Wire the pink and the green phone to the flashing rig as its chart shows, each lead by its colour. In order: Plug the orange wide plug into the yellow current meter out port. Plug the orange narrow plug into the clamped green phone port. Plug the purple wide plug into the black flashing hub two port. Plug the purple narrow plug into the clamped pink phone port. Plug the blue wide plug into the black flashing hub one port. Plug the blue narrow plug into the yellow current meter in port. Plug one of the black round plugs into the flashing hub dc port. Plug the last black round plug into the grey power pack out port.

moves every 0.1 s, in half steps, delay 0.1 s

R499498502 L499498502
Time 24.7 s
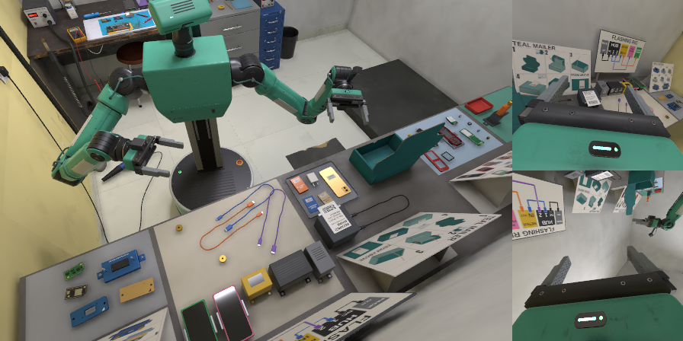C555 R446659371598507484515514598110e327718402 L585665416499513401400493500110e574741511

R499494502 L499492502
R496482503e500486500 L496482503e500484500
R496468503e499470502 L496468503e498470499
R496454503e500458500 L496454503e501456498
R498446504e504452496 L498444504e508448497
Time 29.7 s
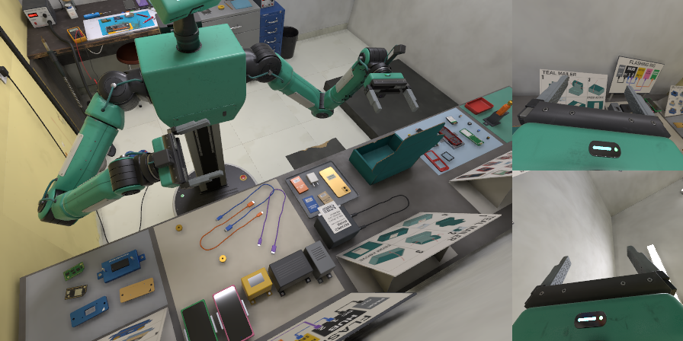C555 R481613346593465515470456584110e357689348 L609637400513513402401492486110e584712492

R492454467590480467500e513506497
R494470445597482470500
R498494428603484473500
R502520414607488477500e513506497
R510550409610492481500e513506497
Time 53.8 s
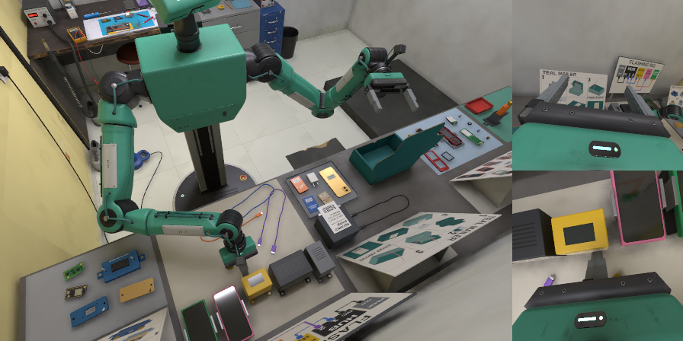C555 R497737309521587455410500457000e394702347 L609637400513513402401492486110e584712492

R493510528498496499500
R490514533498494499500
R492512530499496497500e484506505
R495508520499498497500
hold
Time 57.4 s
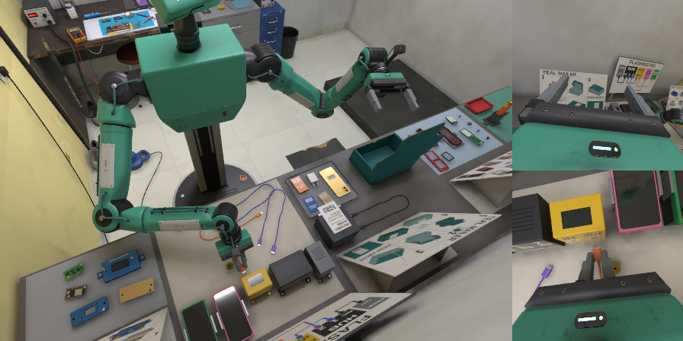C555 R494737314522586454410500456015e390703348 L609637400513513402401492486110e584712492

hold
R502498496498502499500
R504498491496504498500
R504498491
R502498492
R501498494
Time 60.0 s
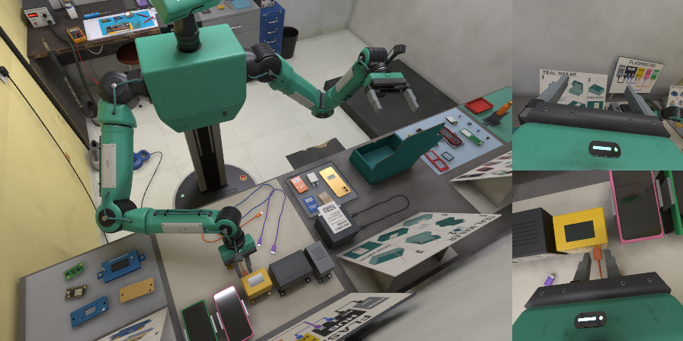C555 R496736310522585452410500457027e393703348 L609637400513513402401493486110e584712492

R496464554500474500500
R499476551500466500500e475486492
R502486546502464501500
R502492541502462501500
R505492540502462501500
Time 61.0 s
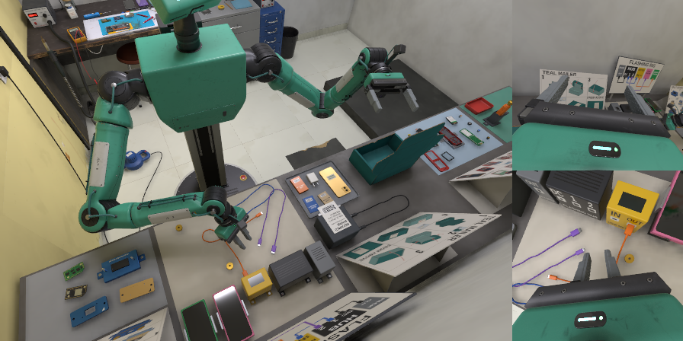C555 R498727333544586472448499415027e383698345 L609637400513513402401492486110e584712492

R505502543502462501500
R505502543500462500500
R506502541500462500500e497486492
R506500541502462501500
R506500541502462501500
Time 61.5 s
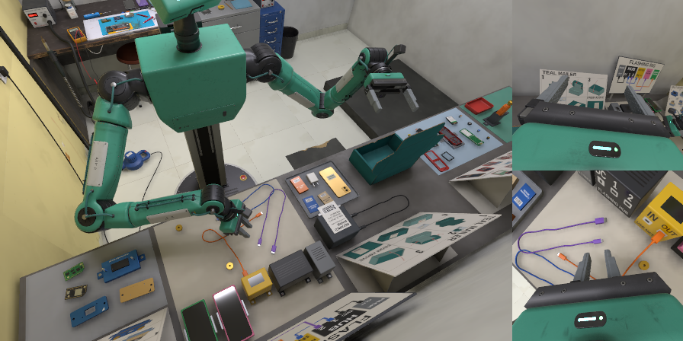C555 R500728344550586489481499402027e381696344 L609637400513513402401492486110e584712492

R506502541500462500500
R505504540500462500500
R505506540502462501500
R506508541502462501500
R507510539500462500500
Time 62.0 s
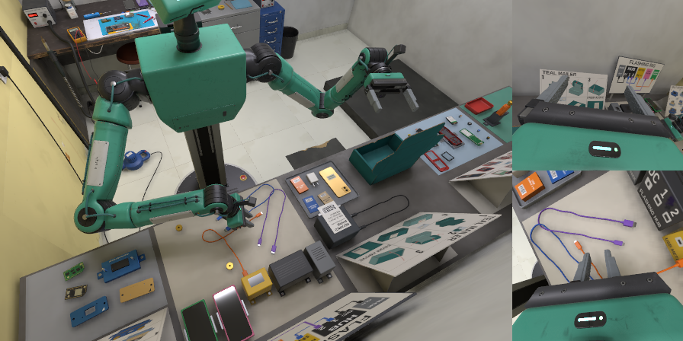C555 R502730355549587508516500401027e383694343 L609637400513513402401492486110e584712492

R507514539500462500500
R508520538500462500500
R511526537500464500500
R511536528500474500500
R512538521500484500500
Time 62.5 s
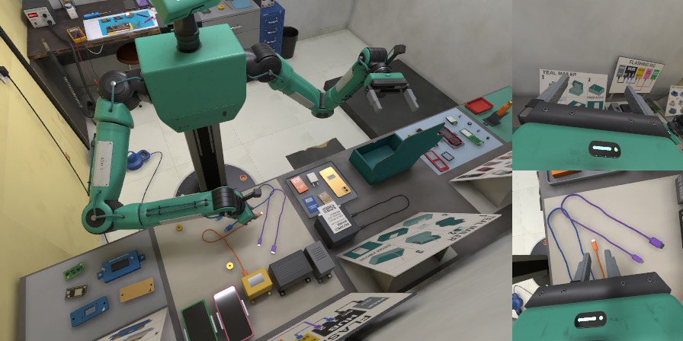C555 R505735365543587524549500413027e389695343 L609637400513513402401492486110e584712492

R505524512
hold
hold
hold
hold
R505518503500496500497
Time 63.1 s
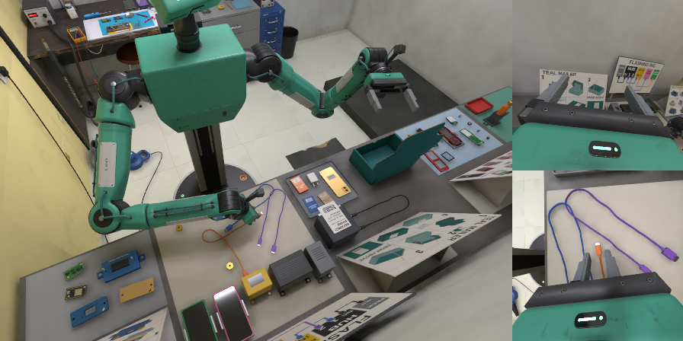C555 R507740368541587527555500417027e391697344 L609637400513513402401493486110e584712492

R512538508500494500500
R509540509500496500500
R503528504500498500500
R497512501
hold
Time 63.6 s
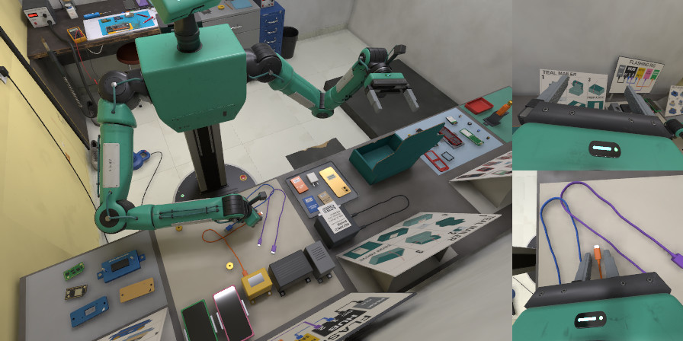C555 R509748369540587528558500418023e394700346 L609637400513513402401492486110e584712492

hold
hold
R499502502
R501498503
hold
R501500503
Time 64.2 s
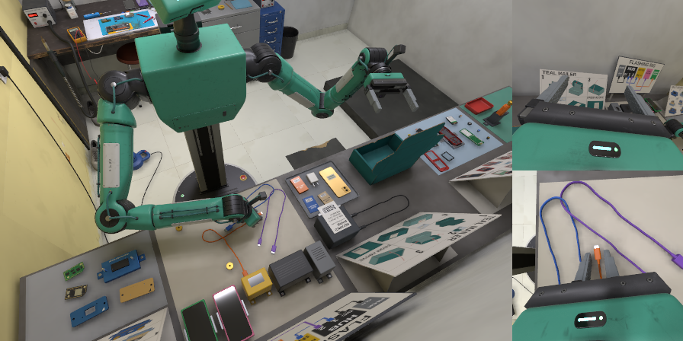C555 R509748369540587528558500418024e394700346 L609637400513513402401493486110e584712492

hold
R499500502500500500476
hold
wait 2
R497496501
R497474501
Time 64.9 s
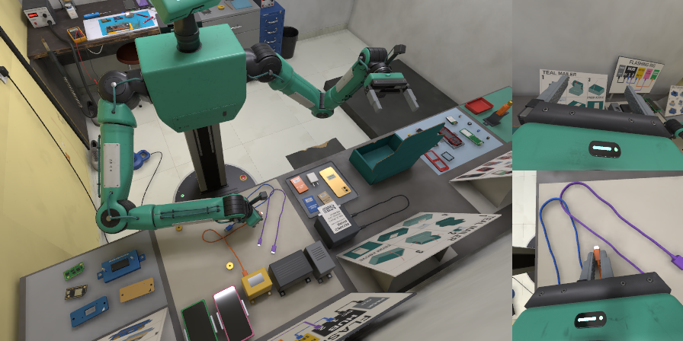C555 R509748369540587528558500418011e395700346 L609637400513513402401492486110e584712492

R495448497500504500500
R483430485500514500500
R470426471500524500500e465466480
R459442462500530500500
R452464456500534500500
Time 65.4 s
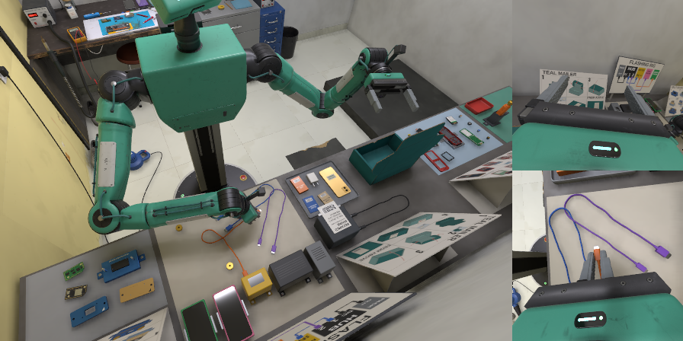C555 R506735365542587524549500413011e391695343 L609637400513513402401492486110e584712492

R450484453500538500500
R451494451500538500500
R451498451500538500500
R449498450500538500500
R448500452498538499500
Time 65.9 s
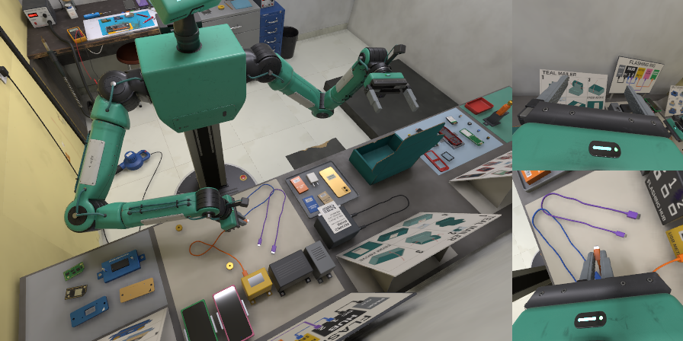C555 R494730352548587509518500402011e375692343 L609637400513513402401492486110e584712492

R448500452498538499500
R448500452500540500500
R448500452500538500500
R448500452500538500500
R448500452499538502500
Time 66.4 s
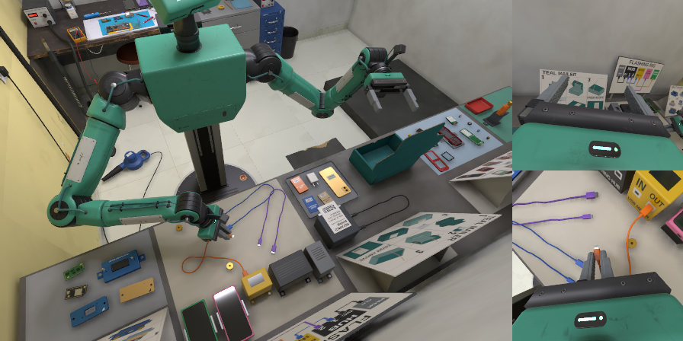C555 R481730339548587491482500402011e361692347 L609637400513513402401492486110e584712492

R449500450499538502500
R447498449500538500500
R446500451500538500500e470490512
R447500454500538500500e473490509
R448498452497540501500
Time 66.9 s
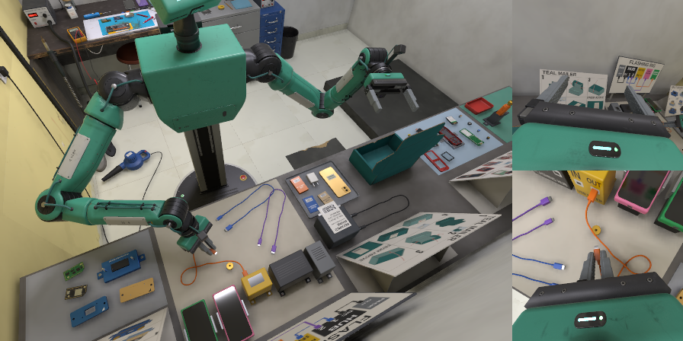C555 R467730325542587475449500414011e352691351 L609637400513513402401492486110e584712492

R448500452497540501500
R446500451500538500500
R447502449500538500500
R450508444500538500500
R456514440500536500500
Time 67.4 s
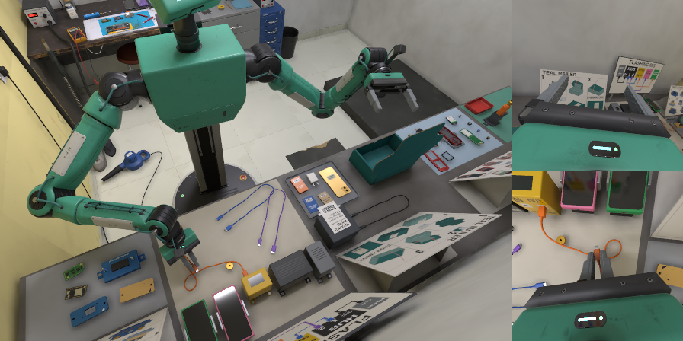C555 R454731312530587462422500438011e346690354 L609637400513513402401493486110e584712492

R478524440499528502500
R503530444499518502500
R517522453
R516508463498502499500
R511500479e517496488
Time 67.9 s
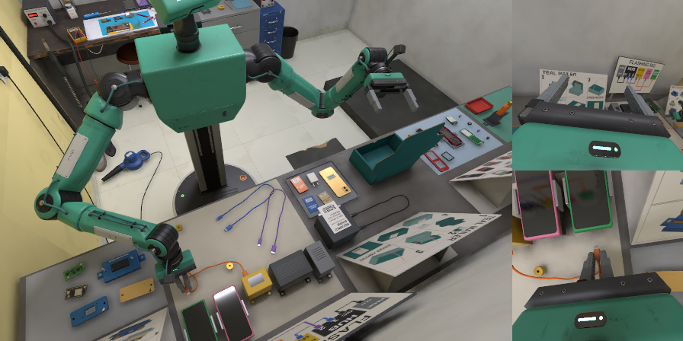C555 R450737296521588457410500456011e351693352 L609637400513513402401492486110e584712492

R504498488
R502498496
hold
hold
hold
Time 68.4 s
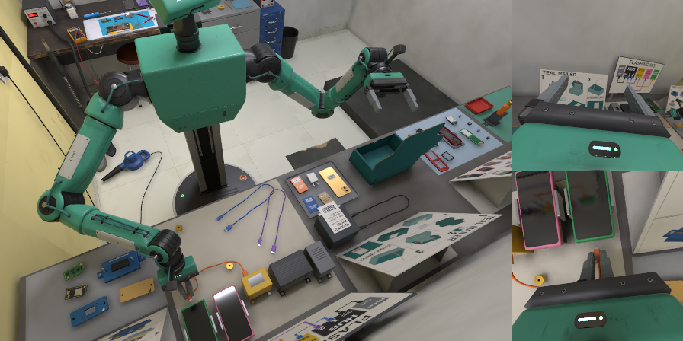C555 R452737293521587456410500456011e354692351 L609637400513513402401492486110e584712492

hold
R501498498499502497500
R504498496497504496500
R505498494499504497500
R504498493
R501498494
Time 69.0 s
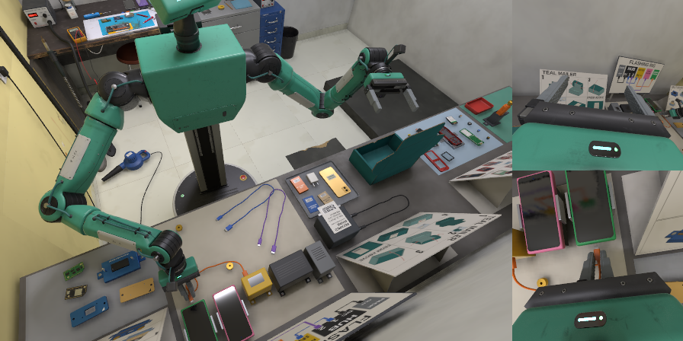C555 R453737292522587455409501458011e354693351 L609637400513513402401492486110e584712492

R500498496
R501498494
R502498492
R503498490
R504498488
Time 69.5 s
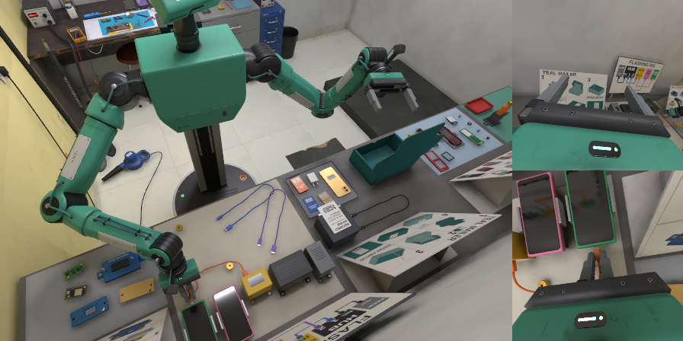C555 R454737290521587456409501458011e356693350 L609637400513513402401493486110e584712492

R505498485
R506498483
R505498485496500498500
hold
R501498494
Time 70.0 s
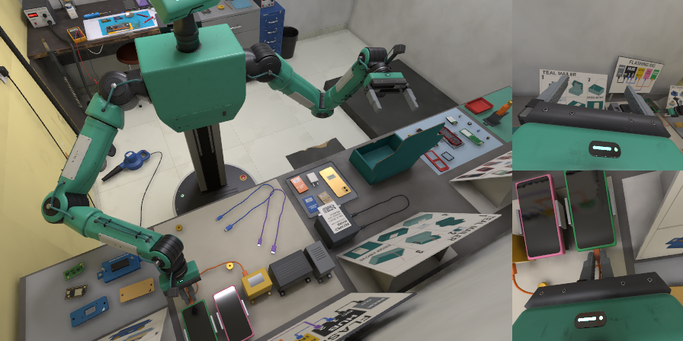C555 R454737289521587456409501458011e357693349 L609637400513513402401493486110e584712492

R499498497
R497498501
R498498504
hold
hold
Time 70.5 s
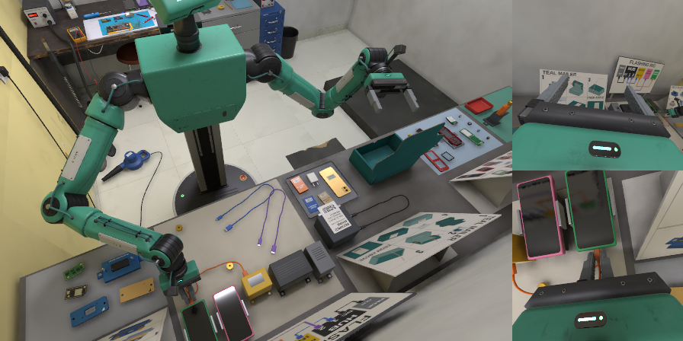C555 R454737289522587455409501458011e356693350 L609637400513513402401493486110e584712492

hold
R499498502500500500512
hold
hold
hold
R496494503
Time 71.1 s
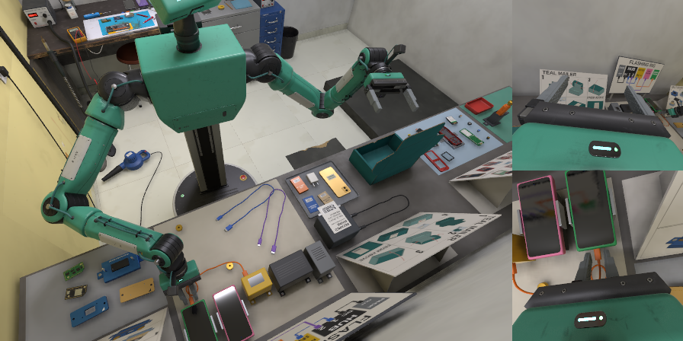C555 R454737289522587455409501458023e356693350 L609637400513513402401493486110e584712492

R496478513
R497460528500500500509
R515452546500504500500
R540454558500508500500
R567472562500516500500
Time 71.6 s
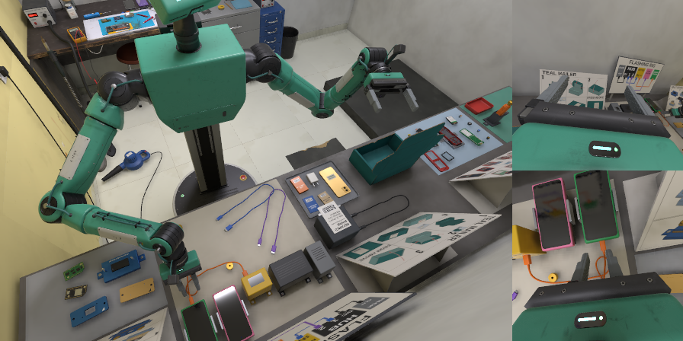C555 R456729296521586454408501460032e356692350 L609637400513513402401493486110e584712492

R583490561500522500500e590524480
R590500558499524502500e603526482
R589502555499524502500e608526489
R588504557500524500500e614526496
R588502557498524499500
